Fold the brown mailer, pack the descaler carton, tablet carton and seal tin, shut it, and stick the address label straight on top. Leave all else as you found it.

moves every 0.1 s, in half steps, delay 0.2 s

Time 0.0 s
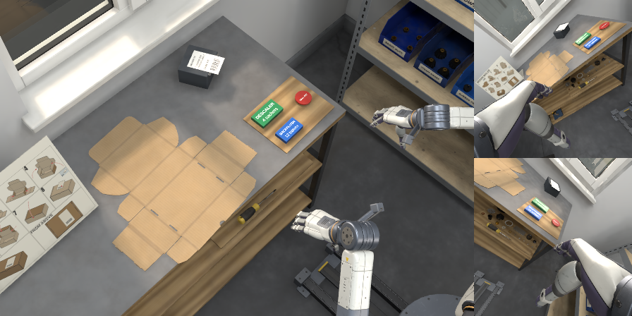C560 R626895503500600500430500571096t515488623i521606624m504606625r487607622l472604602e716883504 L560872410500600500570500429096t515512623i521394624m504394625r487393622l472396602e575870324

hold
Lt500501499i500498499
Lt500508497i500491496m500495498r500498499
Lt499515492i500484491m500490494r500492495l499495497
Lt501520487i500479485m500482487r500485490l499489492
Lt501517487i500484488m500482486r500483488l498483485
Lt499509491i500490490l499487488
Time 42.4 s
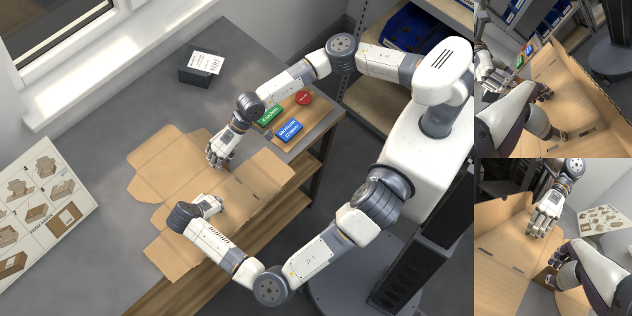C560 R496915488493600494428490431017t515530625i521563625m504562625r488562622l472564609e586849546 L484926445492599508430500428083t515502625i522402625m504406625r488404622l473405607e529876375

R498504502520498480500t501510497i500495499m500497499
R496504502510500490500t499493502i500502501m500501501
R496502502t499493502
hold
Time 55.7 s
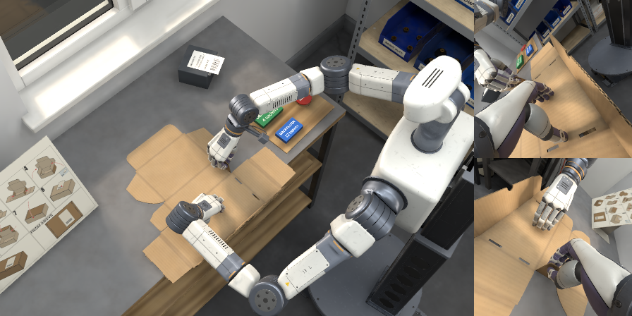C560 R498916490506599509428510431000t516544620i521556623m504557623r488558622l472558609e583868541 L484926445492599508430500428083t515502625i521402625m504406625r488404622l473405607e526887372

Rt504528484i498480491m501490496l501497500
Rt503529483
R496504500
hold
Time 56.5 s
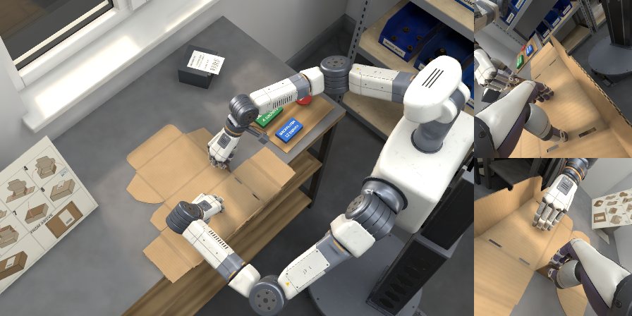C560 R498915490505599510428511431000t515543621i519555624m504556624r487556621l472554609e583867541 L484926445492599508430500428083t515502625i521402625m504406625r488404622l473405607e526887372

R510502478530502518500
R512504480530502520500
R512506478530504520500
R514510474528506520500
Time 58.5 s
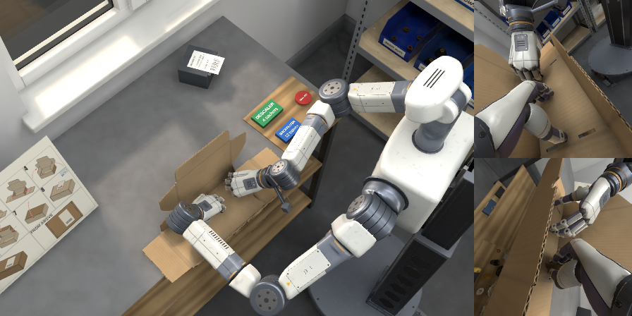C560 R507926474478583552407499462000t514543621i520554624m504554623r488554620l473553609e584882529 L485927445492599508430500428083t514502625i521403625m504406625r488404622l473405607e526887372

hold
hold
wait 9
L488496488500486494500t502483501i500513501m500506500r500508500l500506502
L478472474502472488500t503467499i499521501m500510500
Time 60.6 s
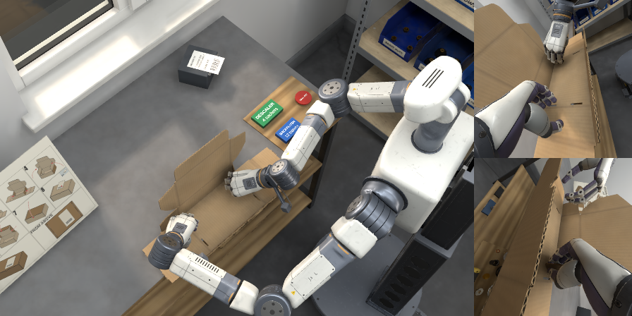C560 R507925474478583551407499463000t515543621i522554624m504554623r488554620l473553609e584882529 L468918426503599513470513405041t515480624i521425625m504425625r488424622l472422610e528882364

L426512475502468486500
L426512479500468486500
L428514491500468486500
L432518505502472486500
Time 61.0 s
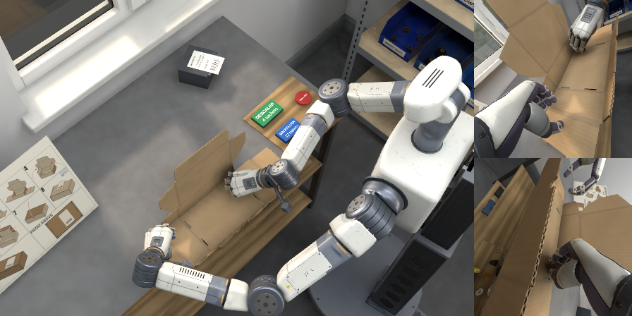C560 R507925474478583551407499463000t515543621i522554624m504554623r488554620l473553609e584882529 L454918419511598517497518402041t515481625i521425626m504425625r488424622l472423609e523880369

L446524529502478486500
L461526549500484488500t500499500i500501500r500502500l500502500
L483524560500490490500t500494499i500503500m500501500
L505520556500496492500t500495500i500505500m500504500r500505500l500505500
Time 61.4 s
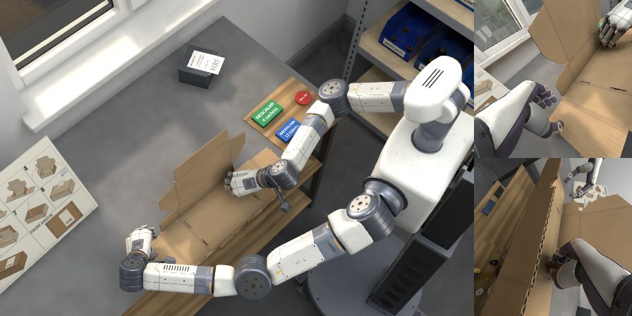C560 R507925474478583552407499463000t515543621i522554624m504554623r488554620l473553609e584882529 L442921422518596521518518403041t515481625i521425626m504425625r488424622l472423609e515876381

L527516538500498494500t500495500i500505500m500505500r500506500l500505500
L542510519i500504500m500505500
L550506499500500502500t500496499i500503499m500501500
L552504489500500504500t501486496i500508498m500503499r500504500l500505500e549522427
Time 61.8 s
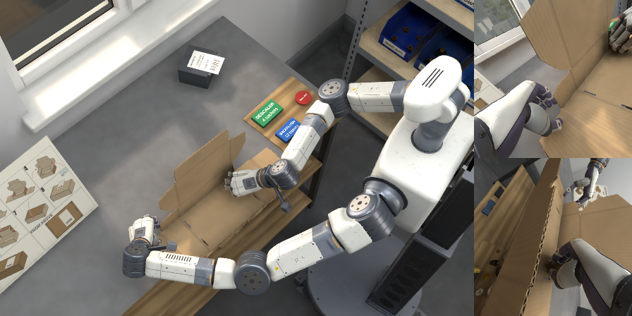C560 R507925474478583551407499463000t515543621i522554624m504554623r488554620l473553609e584882529 L446924432522595522522517404031t515476624i521430626m504429625r488430622l472428609e515879385

L552502489496502506500t502475492i499514496m500506498
L554502497494502510500t503474490i499514496m500507498
L554502511494504514500t503477489i500515495m500508497r500503500l501503500
L552502521494504516500t502482490i500514495m501508497
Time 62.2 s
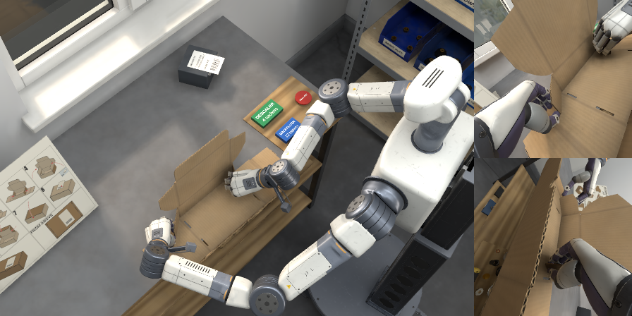C560 R507925474478583551407499463000t515543621i522554624m504554623r488554620l473553609e584882529 L458924430517597520521516403005t516457619i520440623m504434624r488435622l472433609e525885371

L548502531494506518500t502486493m501506499
L544504537496506518500t502489495i499513495m500504500
L539504539498506514500t502493498i499511497m500502501
L534504536500506510500t499520508i500495502m499494504
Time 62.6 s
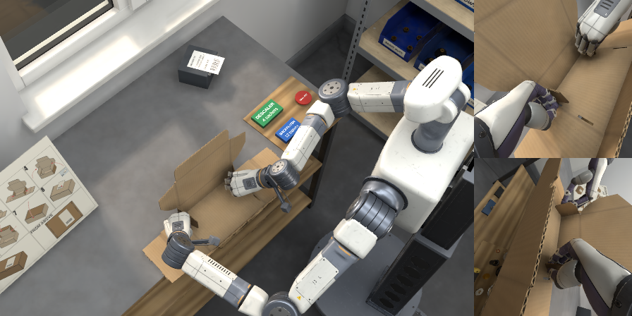C560 R507925474478583551407499463000t515543621i522554624m504554623r488554620l473553609e584882529 L469923435505599515515514402000t516448616i521443623m505443621r488437622l473436609e533885360

L530504536500504506500i500496502m500492505
L526504534m500492504
L520504528m500497501
L514502518t500507500i500495500m500496499r500495500l500495500
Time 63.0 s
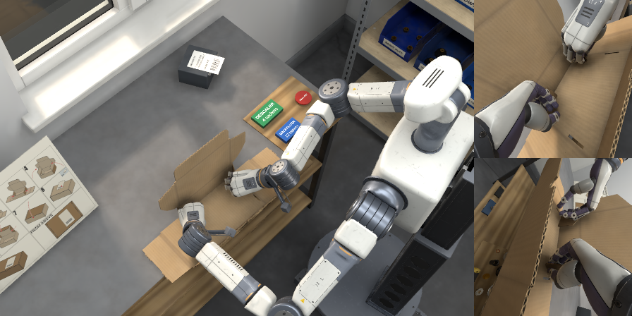C560 R507925474478583552407499463000t515543621i522554624m504554623r488554620l473553609e584882529 L477923442498599514512514402011t515465623i521439625m504438626r488438622l473436609e537886357

L508490502t500508500i500492500m500494499r500493499l500492500
L504476484t500505500i500495500m500497499r500492499l500495500
L504456466498500500500t500512500i500489500m500490500r500485499l500489500
L503440454r500487500
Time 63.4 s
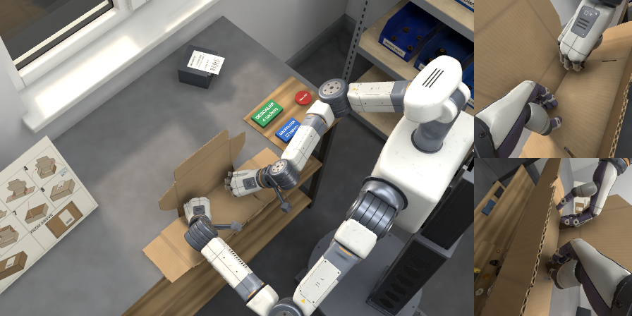C560 R507925474478583551407499463000t515543621i522554624m504554623r488554620l473553609e584882529 L481921445498599514512514402026t515473624i521433625m504432626r488433621l473430609e538887357

L499436452496500498500m500493500r500487500
L495440458494502498500r500498500
L492456470r500503501
L494478484498500498500
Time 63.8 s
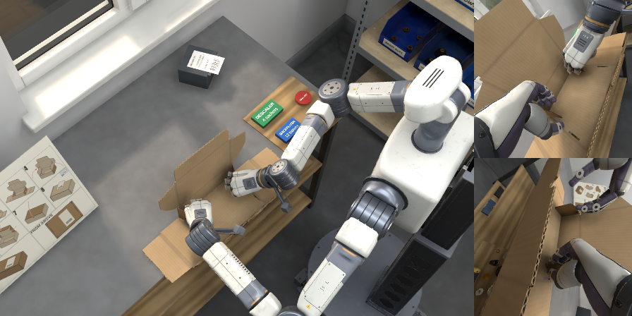C560 R507925474478583551407499463000t515543621i522554624m504554623r488554620l473553609e584882529 L482908435498599512512512401045t515483624i521423625m504423626r488417621l473421609e539878349

L494494494r500503500
hold
Lr500501500
L494506500
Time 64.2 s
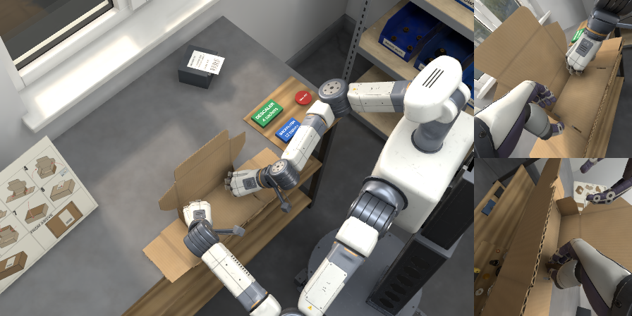C560 R507925474478583551407499463000t515543621i522554624m504554623r488554620l473553609e584882529 L482903432498599511511511401046t515484624i521423625m504423625r488422621l473420609e538873347

L494506494502500498500t500506500i500494500m500494500r500494500l500494500
L499512460512500492500t500512500i500488500m500488500r500488500l500490500
L501518422524498486500
L503524398532496484500
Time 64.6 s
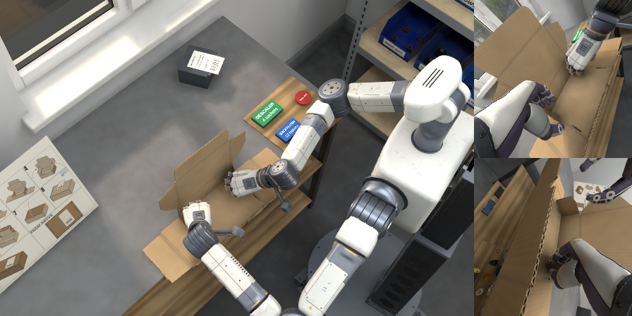C560 R507925474478583551407499463000t515543621i522554624m504554623r488554620l473553609e584882529 L482903431499599512511512401052t515487624i521420626m504419626r488419622l473416609e539874347

L505526392534496484500i500498500l500498499
L505526396534498484500
L503528400534498484500
L503538414532498486500
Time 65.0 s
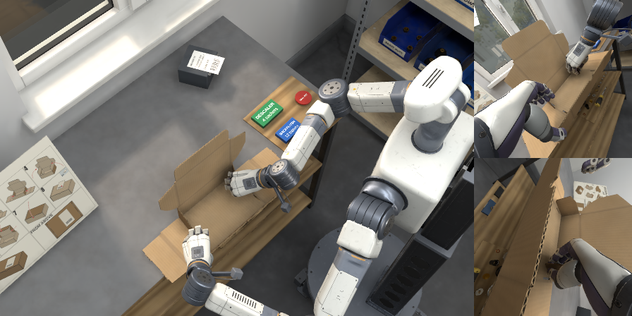C560 R507925474478583551407499463000t515543621i522554624m504554623r488554620l473553609e584882529 L484907410509593535516533407070t515496624i521411626m504411625r488411622l473411609e553884344

L503552432532496490500
L499568462530494496500
L492582486526492502500e510542532
L484578510520492504500e500536534
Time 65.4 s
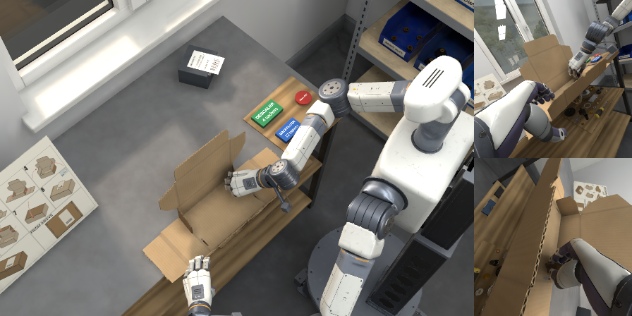C560 R507925474478583551407499463000t515543621i522554624m504554623r488554620l473553609e584882529 L486914394514581557522554419070t515496624i521411626m504411625r488410622l473412610e560892346

L476564524514492504500
L466544536
L457524543
L457510549496504498500
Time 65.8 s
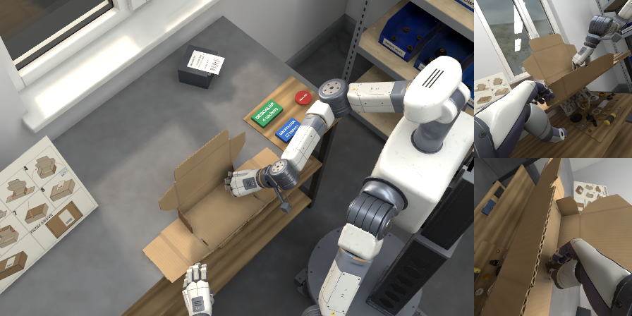C560 R507925474478583551407499463000t515543621i522554624m504554623r488554620l473553609e584882529 L482928397508572569525566429070t515496624i521411626m504411625r488410622l473412610e560900354

L465502552492508496500t500498501r500501500l499498499
L477496552484508494500t500498500i500501500m500501500
L489492550478506494500t500494500i500504500m500505500r500505500l499501500
L503488542472500490500t500496500i500504500r500505500l499501499
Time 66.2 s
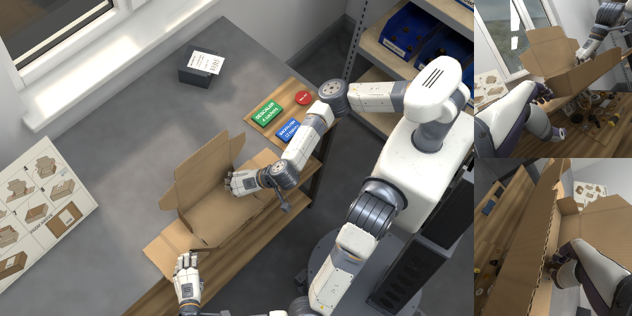C560 R507925474478583552407499463000t515543621i522554624m504554623r488554620l473553609e584882529 L476929408512574566523562425069t515495624i521411626m504411625r488411622l473413610e552901360

L512486536468494488500t500497500i500501500m500501500l499500499
L518486532468488488500t500487500i500506500m500503500l499498498e521474458
L520486528470482488500t501479498i500510499m500505499
L522486526472480488500t500502500i501499500m500501500l500498499
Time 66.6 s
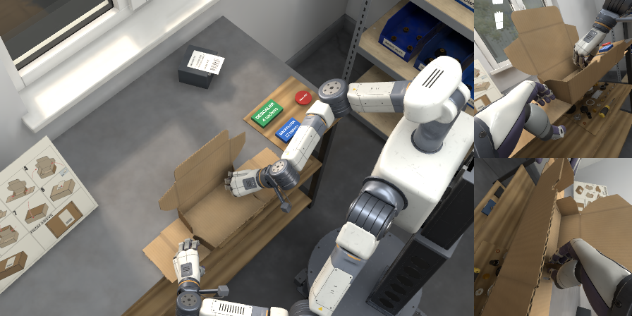C560 R507925474478583551407499463000t515543621i522554624m504554623r488554620l473553609e584882529 L478927416517586548527543414059t515490624i520417626m504415625r488416622l473417611e551898357

L520486524474478488500t500504500i501501500m500504500r500505500l500502499
L520488524474478488500m500504500r500506500l500506500
L520488524474480486500t500496500i500505500r500504500l500503500
L518490524476482484500i500505500m500505500r500505500l500505500
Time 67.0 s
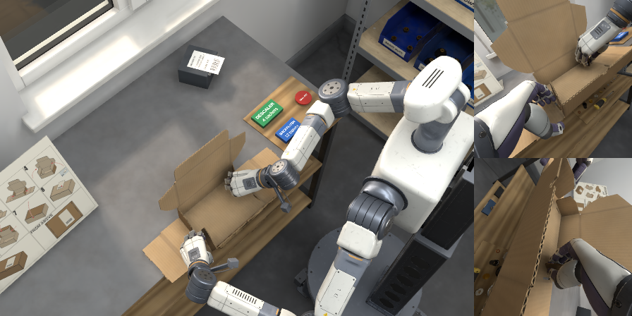C560 R507925474478583551407499463000t515543621i522554624m504554623r488554620l473553609e584882529 L483923420519593532544521413049t515484624i521421625m504420625r488419622l473417609e554891348

L518494522482484486500i500505500m500505500r500505500l500505500
L518496520490488488500t500501500i500504500m500505500r500505500
L518500518496492488500t501495500m500501500r500506500l500506500
L514502512502494490500t502479495i500509498m500503499
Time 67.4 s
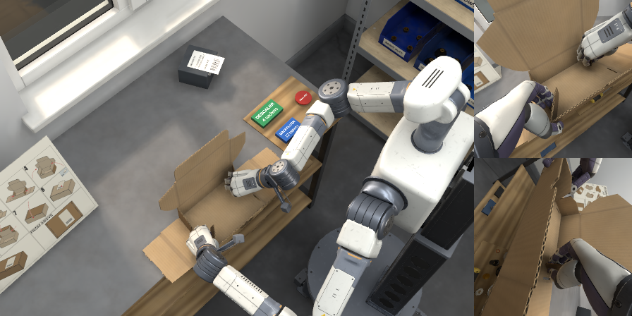C560 R507925474478583552407499463000t515543621i522554624m504554623r488554620l473553609e584882529 L488921424525595520556503417040t514482624i521427625m504426625r488425622l472423609e552884344

L512504510504496492500t503465489i500516496m500507498
L510504508504496494500t502477493i500512496m500505498
L508504506502498496500i500511497m500506499r500505500l500505500
L506502506502498496500t503491497i500510497m500505499
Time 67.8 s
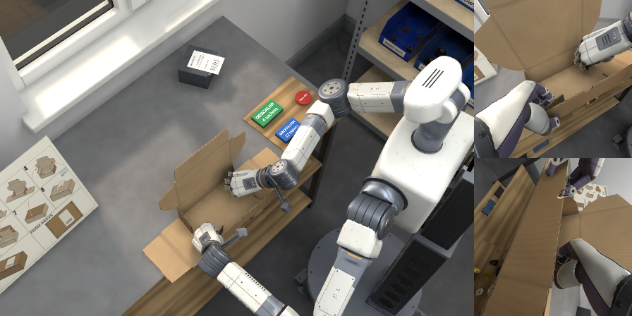C560 R507925474478583552407499463000t515543621i522554624m504554623r488554620l473553609e584882529 L492921427530593522559500420012t515463620i521438623m504432624r488430622l472428609e552883344

L506502506t504487495i500512496m500505499
L506504506504500496500t504482493i500513496m500504499
L506504506t505480491i500513495m500503499
L506502506t506475489i499518493m500507499r500503500l500502500
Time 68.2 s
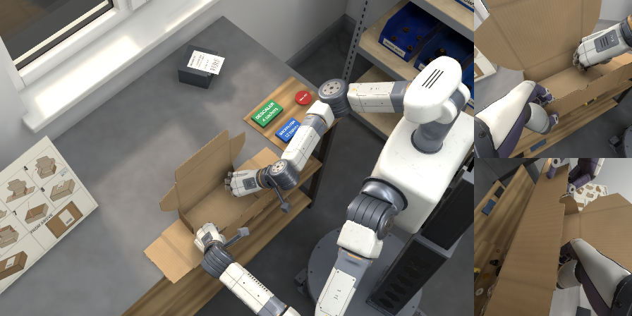C560 R507925474478583552407499463000t515542622i522554624m504554623r488554620l473553609e584882529 L494921427531592523561500421007t514461620i521441623m504438622r488435622l472433609e554884343

L504498506t504480491i499515494m500505499r500505500l500505500
L500490502500504500500t502493497i500506498m500500501r500501500l500501500
L496480496498508502500t500502500i501499500m500495501r500496500l500497500
L490464490496514506500t500503500i501497500m500493500r500493500l500493500
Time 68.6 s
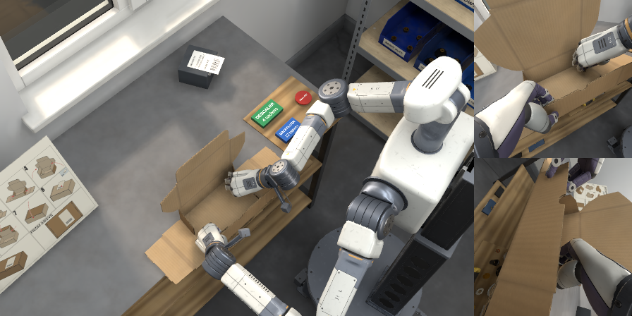C560 R507925474478583552407499463000t515542622i522553624m504554623r488554620l473553609e584882529 L495920427532592524561500421003t513460621i519440623m504443622r488438622l472436609e555884343

L482450486494516510500t500504500i501495500m500493500r500493500l500493500
L478444482492518512500t500520502i501482501m500483502r500488500l500484500
L476444484492520514500t501528502i501476501m500483502r500487500l500484500
L478458488494516510500i500482501m500486502r500488500
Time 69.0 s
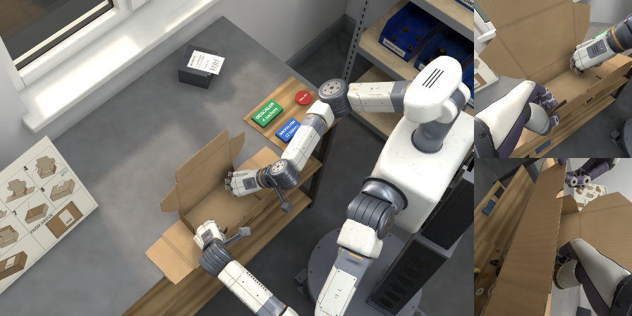C560 R507925474478583551407499463000t515542622i522553624m504554623r488554620l473553609e584882529 L494911424528594518553500415017t514466621i521435624m504435622r488430622l472429609e552880342

L486478494496508504500t501510501i500494500
L490492496498504502500t501501501i500501500m500497501
hold
hold
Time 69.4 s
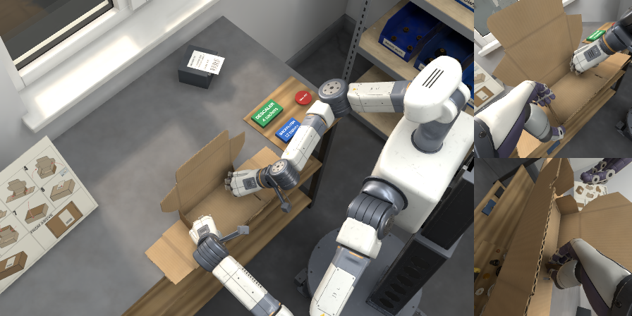C560 R507925474478583552407499463000t515542622i522553624m504554623r488554620l473553609e584882529 L491903422523597512545500411060t515491624i521415625m504418625r488417622l472414609e548875341

hold
hold
hold
L492508502
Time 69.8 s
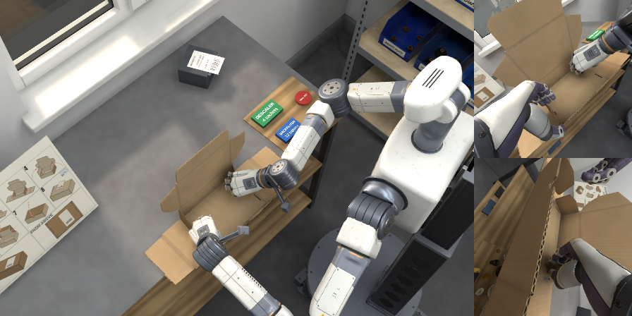C560 R507925474478583552407499463000t515542622i522553624m504554623r488554620l473553609e584882529 L490903421523597512545500410058t515490624i521416625m504417625r488416622l472414609e547875341

L490508502
L490506500
hold
hold
L490506498502500500500
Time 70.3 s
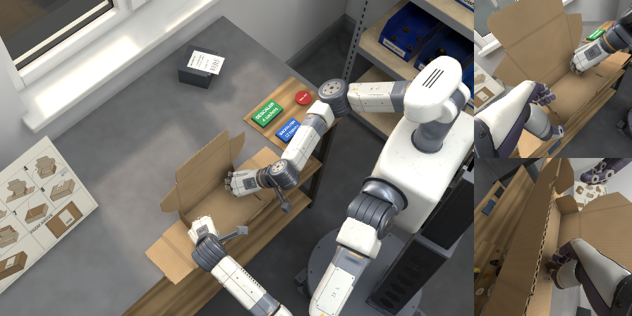C560 R507925474478583552407499463000t515542622i522553624m504554623r488554620l473553609e584882529 L490903422523597512545500410058t515490624i521416625m504417625r488416622l472414609e547874341

L464514480512504508500
L435524461522510518500
L419530451526512524500
L419530451528512524500
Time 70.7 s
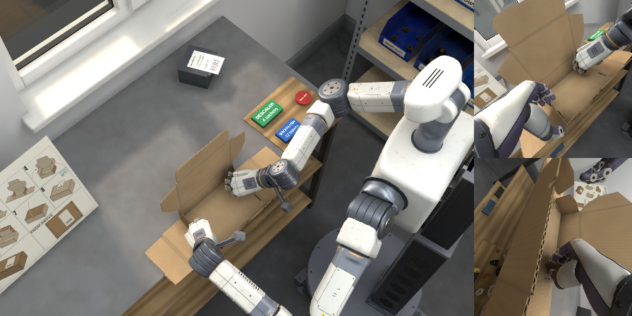C560 R507925474478583551407499462000t515542622i522553624m504554623r488554620l473553609e584882529 L485905419519597517542507410058t515490624i521416625m504417625r488416622l472414609e548876342

L421530451528514524500
L421530451526514524500
L419532451526512524500
L421534453526512522500
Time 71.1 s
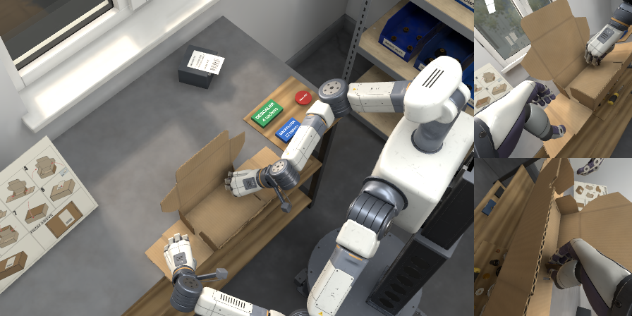C560 R507925474478583551407499463000t515542622i522553624m504554623r488554620l473553609e584882529 L468910409504593536530533410058t515490624i521416625m504417625r488416622l472414609e548886348

L431540461524510520500
L444548471520508516500
L470562488512508510500
L494566504504510506500
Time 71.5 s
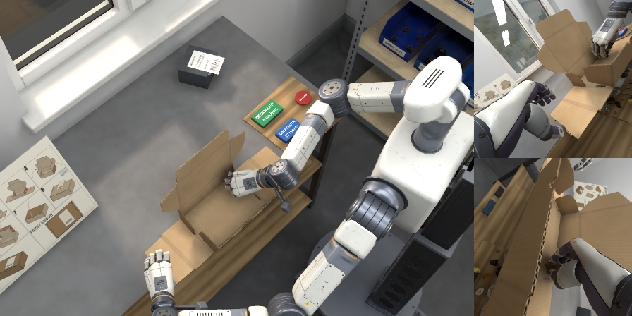C560 R507925474478583552407499463000t515542622i522553624m504554623r488554620l473553609e584882529 L453917401494584554516554417058t515490624i521416625m504417625r488416622l472414609e537888359

L514556518500516502500
L522536522498522500500
L524514524498526500500
L522494522500526500500
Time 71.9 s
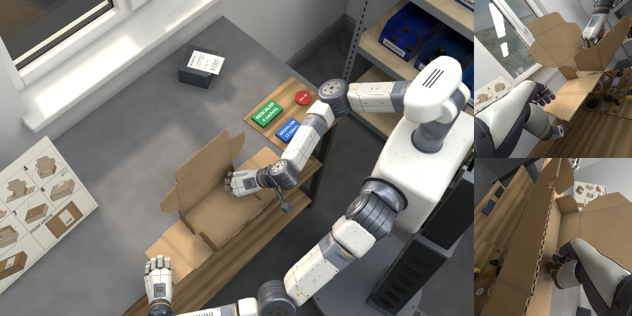C560 R507925474478583552407499463000t515542622i522553624m504554623r488554620l473553609e584882529 L454927403496582558505558419058t515490624i521416625m504417625r488416622l472414609e530889367

L516472516500518498500
L508454512500510498500
L510440514500506498500t502496500e514494474
L512428518500504498500t503497501i500501501r500505500l500505500e518494468
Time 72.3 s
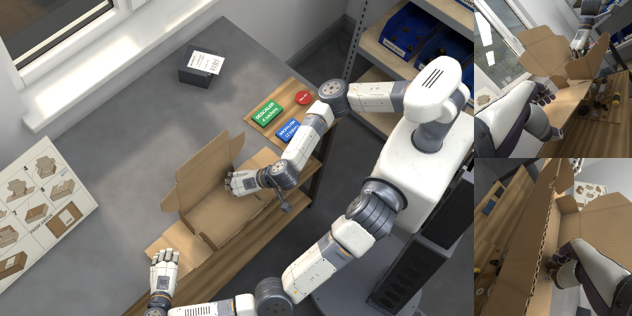C560 R507925474478583552407499463000t515542622i522553624m504554623r488554620l473553609e584882529 L459924406505582557492557418061t513493624i521416625m504417625r488416622l472414609e529888369

L518424526498506498500t503491500i500504500m500502499r500506500l500506500
L524426534498508498500t503484499i499508499m500504499
L527432542496508500500t503472496i499514498m500507499
L533440552494510500500t502468493i499515498m500508499
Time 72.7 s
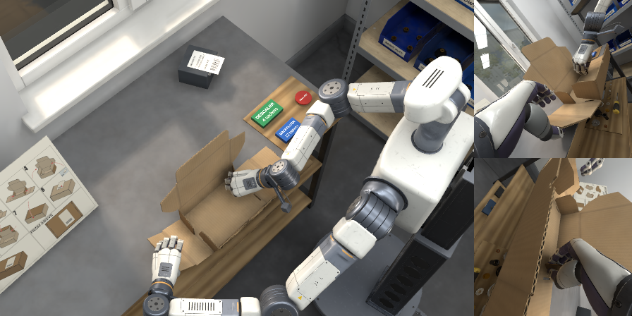C560 R507925474478583552407499463000t515542622i522553624m504554623r488554620l473553609e584882529 L463908411508583556488556418055t515489624i521419625m504418625r488421622l472420609e531887364

L539450561494512500500t499508501i500495501m500499501r500498500l500498500
L541462567494512500500i501492502m500499501r499500500l501500500
L545478569492512500500t499524503l500501500e504504500
L545490571492512500500t500511501i500501500m500503500r500503500l500503500e504504500
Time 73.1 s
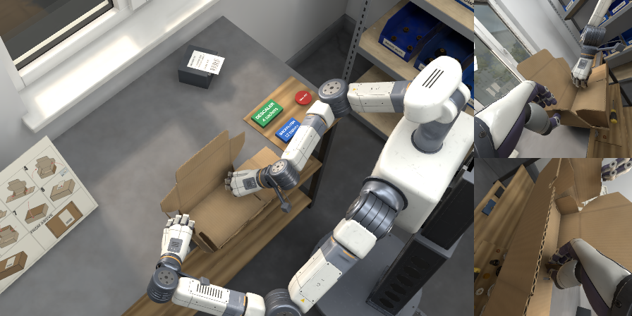C560 R507925474478583552407499463000t515542622i522553624m504554623r488554620l473553609e584882529 L472895422511585551481552417033t515473623i520427625m504423625r488421622l472419609e533887361

L541502565492510502500
L537512554494508502500t501499500l500502500
L529518542496506500500t501496500i500501500
L518518528498504500500t501501500i500494500m500493500r500494500l500494500
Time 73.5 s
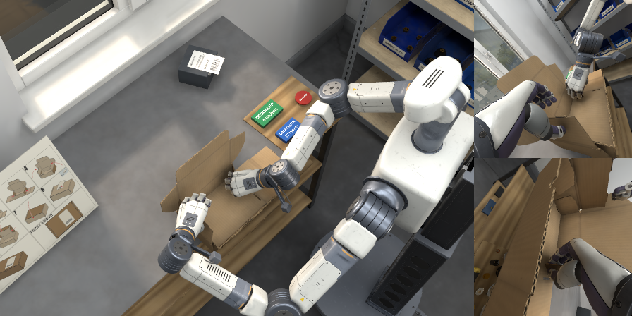C560 R507925474478583552407499463000t515542622i522553624m504554623r488554620l473553609e584882529 L483893435513589544473546415051t514491625i521425625m504425625r487424622l472422609e534887361

L498508510502502498500
L478498490508500496500t501503500i500491500m500491500r500491500l500491500
L454492463516500494500t501503500i500493500m500494500r500494500l501496500
L435490443522498492500t500505499i500492500m500493500r500492500l501497500
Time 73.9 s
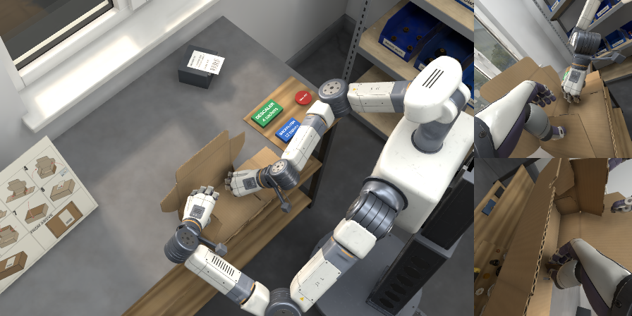C560 R507925474478583552407499463000t515542622i522553624m504554623r488554620l473553609e584882529 L486894439514589543471545416059t515493625i521419625m504419625r487419622l472416610e534889363

L425500427520494490500t500512499i500488500m500488500r500488500l500492497
L427512419514492488500t500512499i500491500l500491497
L433522409506490484500t500509499l500493497
L441530405496488482500t500501500i500497500m500497500r500497500l499494497
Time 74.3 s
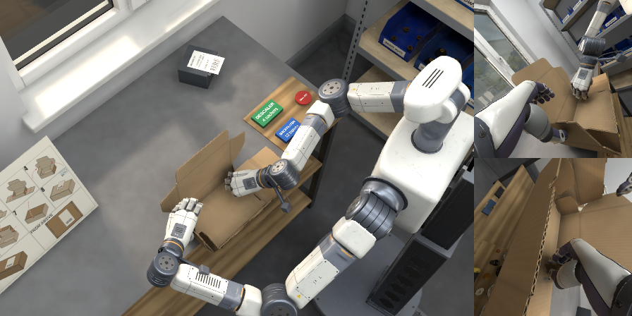C560 R507925474478583551407499463000t515542622i522553624m504554623r488554620l473553609e584882529 L473892427518581555477558422081t515503624i521407626m504407625r487406622l473409608e531888365

L447536405490486480500t500497501
L449542407486484480500
L455552417482480480500
L463560432480478482500t500499500
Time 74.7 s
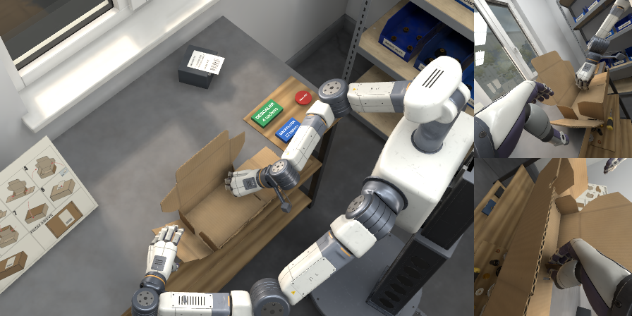C560 R507925474478583552407499463000t515542622i522553624m504554623r488554620l473553609e584882529 L462898408524579556492559420088t515506624i521402626m504403625r487402622l473405607e525881366

L483564456480478484500t500499500
L498562476482480484500
L502548488486486488500
L498528496492492494500
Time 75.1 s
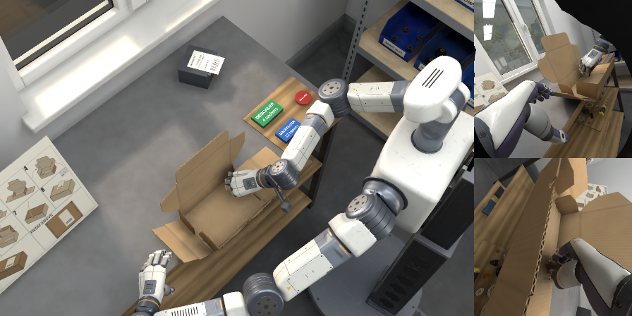C560 R507925474478583551407499463000t515542622i522553624m504554623r488554620l473553609e584882529 L458910396526583550512548413087t515504624i521402626m504403625r487402622l473405607e521875368

L496514500
hold
hold
L514502512504492496500
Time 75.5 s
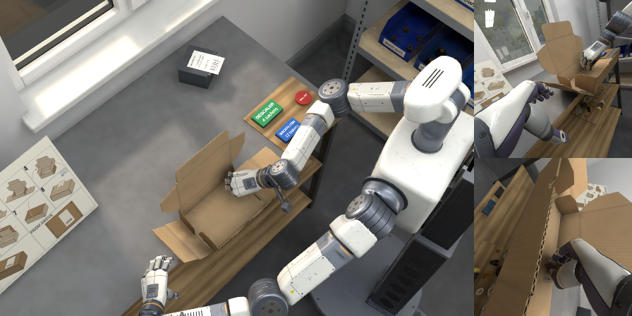C560 R507925474478583551407499463000t515542622i522553624m504554623r488554620l473553609e584882529 L459914394527584547518543412087t515504624i521402626m504403625r487402622l473405607e524877365

L536496522510486492500
L550492527514484490500
L554486529522482492500e588556463
L558482531526480494500e594562475
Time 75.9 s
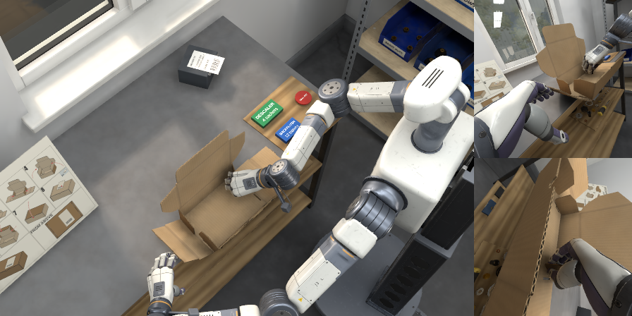C560 R507925474478583551407499463000t515542622i522553624m504554623r488554620l473553609e584882529 L464913398526581552525546415087t515504624i521402626m504403625r487402622l473405607e531882360

L564482533526480496500
L562484537524478498500
L559490541522474500500
L555496543516472500500
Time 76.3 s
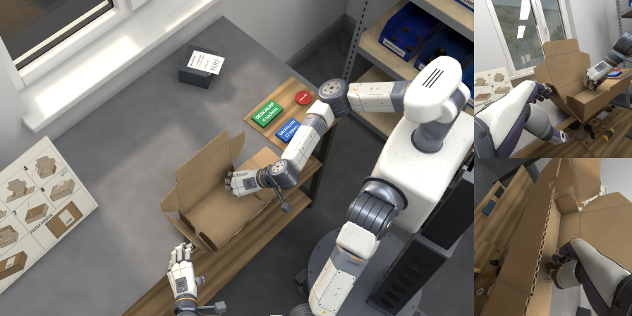C560 R507925474478583551407499463000t515542622i522553624m504554623r488554620l473553609e584882529 L478908405520570569539559429086t515504624i520402626m504403625r487402622l473405607e551894353

L551500543510470502500i501500500
L539502541506470504500
L523504538500476504500i501501500
L505506538496488502500e530506504
